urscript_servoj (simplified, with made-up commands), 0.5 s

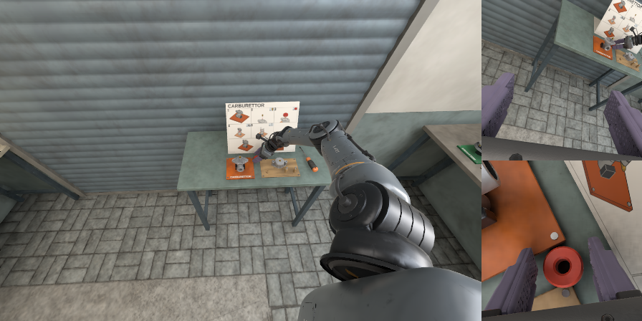R joints 24 71 -72 44 -11 32 -109, 392 -724 25, 53 10 -84, 18 -98 -1, 54. L joints 75 65 -53 97 -66 33 -100, 546 244 499, 24 -82 -53, -85 -44 30, 94. Torso joints 615. Base. Head -65 52. Camera 191 -68 862, 26 -56 -79, -91 -42 0
right: servoj([0.4210, 1.2328, -1.2590, 0.7735, -0.1904, 0.5561, -1.9095])
right: rq_move(109)
left: servoj([1.3035, 1.1368, -0.9324, 1.6850, -1.1461, 0.5824, -1.7401])
left: rq_move(0)
set_torso([0.615])
set_base([0.000, 0.000, 0.0000])
set_head([-1.1398, 0.9080])

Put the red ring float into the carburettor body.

right: servoj([0.4197, 1.2473, -1.2563, 0.7932, -0.1923, 0.5503, -1.9062])
right: rq_move(156)
set_base([0.000, 0.000, 0.0004])
set_head([-1.1378, 0.9082])
